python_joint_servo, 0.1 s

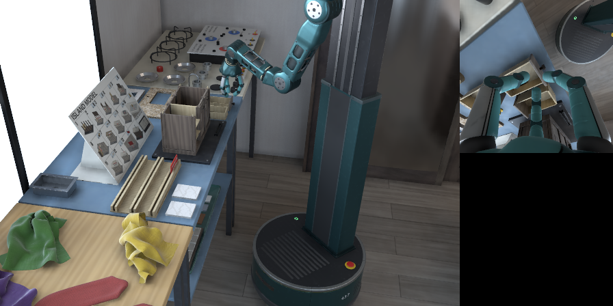R joints 74 16 94 -19 -74 -152, 168 -441 77, 0 -1 -100, 23 97 -1, 28, tips 0 -23 152, 19 11 153, -19 11 153. Torso joints 774. Base. Camera 1339 1328 1120, -47 -70 -54, -84 55 1
arm.servo_j([1.299, 0.275, 1.647, -0.329, -1.296, -2.646])
arm.gripper.move(0.028)
arm.move_thumb(0.000, -0.023, 0.152)
arm.move_index(0.019, 0.011, 0.153)
arm.move_middle(-0.019, 0.011, 0.153)
torso.move(0.774)
base.move(0.000, 0.000, 0.000)

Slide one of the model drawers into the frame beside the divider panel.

arm.servo_j([1.293, 0.268, 1.600, -0.345, -1.248, -2.619])
